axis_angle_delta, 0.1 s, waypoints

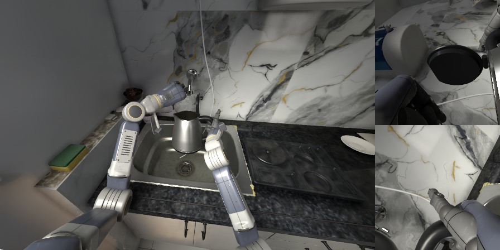R 651 -57 1036, 81 59 2, 58 -80 -15, 0, tips 67 95 80, 21 45 72, 5 42 62, -12 42 58, -29 46 64. L 671 41 1152, 92 -27 -27, 9 85 -52, 0, tips 21 -44 80, 18 -48 125, 6 -44 74, -10 -40 66, -22 -39 60. Base. Camera 122 7 1400, 79 2 -61, 3 -100 0

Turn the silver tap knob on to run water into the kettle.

right position: 0.0 -0.3 0.1; rotation: 0.87 0.45 0.22 0.5; thumb: -0.3 0.1 0.1; index: 0.1 0.2 -0.5; middle: 0.0 0.3 -0.2; ring: 0.0 0.2 -0.1; little: 0.0 0.0 0.1
left position: 0.0 -0.3 0.0; rotation: 0.93 -0.20 0.30 0.1; thumb: 0.1 -0.1 0.1; index: 0.0 0.0 0.0; middle: 0.0 0.0 0.0; ring: 0.0 0.0 0.0; little: 0.0 0.0 0.0
base: 0.1 0.3 0.0
